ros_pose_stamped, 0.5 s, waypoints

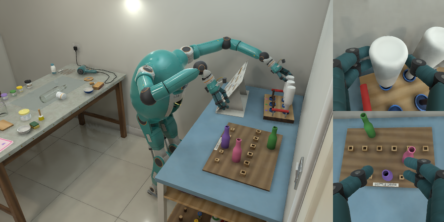R 590 -231 302, 60 18 -78, 25 -97 -4, 47, tips 0 -33 145, 12 32 146, -12 31 147. L 725 497 200, 86 -3 -51, -3 -100 1, 48, tips 0 33 145, 12 -33 146, -12 -33 146. Base. Camera 1109 -1456 1037, -51 69 -51, 81 59 -1
right_pose: {position: {x: 0.5900, y: -0.2306, z: 0.3017}, orientation: {x: -0.936, y: -0.111, z: -0.329, w: 0.058}}
right_gripper: {position: 0.0471}
right_thumb: {thumb_x: 0.0000, thumb_y: -0.0328, thumb_z: 0.1452}
right_index: {index_x: 0.0115, index_y: 0.0316, index_z: 0.1461}
right_middle: {middle_x: -0.0115, middle_y: 0.0313, middle_z: 0.1465}
left_pose: {position: {x: 0.7247, y: 0.4965, z: 0.2003}, orientation: {x: 0.870, y: -0.010, z: 0.492, w: 0.011}}
left_gripper: {position: 0.0481}
left_thumb: {thumb_x: 0.0000, thumb_y: 0.0325, thumb_z: 0.1450}
left_index: {index_x: 0.0115, index_y: -0.0328, index_z: 0.1463}
left_middle: {middle_x: -0.0115, middle_y: -0.0327, middle_z: 0.1462}
base: {forward: 0.0000, left: 0.0000, turn_left: 0.000}

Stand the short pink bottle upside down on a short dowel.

right_pose: {position: {x: 0.6773, y: -0.2677, z: 0.2283}, orientation: {x: -0.973, y: -0.041, z: -0.224, w: 0.019}}
right_gripper: {position: 0.0467}
right_thumb: {thumb_x: 0.0000, thumb_y: -0.0321, thumb_z: 0.1452}
right_index: {index_x: 0.0115, index_y: 0.0315, index_z: 0.1462}
right_middle: {middle_x: -0.0115, middle_y: 0.0321, middle_z: 0.1463}
left_pose: {position: {x: 0.7250, y: 0.4969, z: 0.2025}, orientation: {x: 0.870, y: -0.009, z: 0.493, w: 0.012}}
left_gripper: {position: 0.0662}
left_thumb: {thumb_x: 0.0000, thumb_y: 0.0421, thumb_z: 0.1450}
left_index: {index_x: 0.0115, index_y: -0.0415, index_z: 0.1463}
left_middle: {middle_x: -0.0115, middle_y: -0.0414, middle_z: 0.1462}
base: {forward: 0.0000, left: -0.0001, turn_left: 0.000}
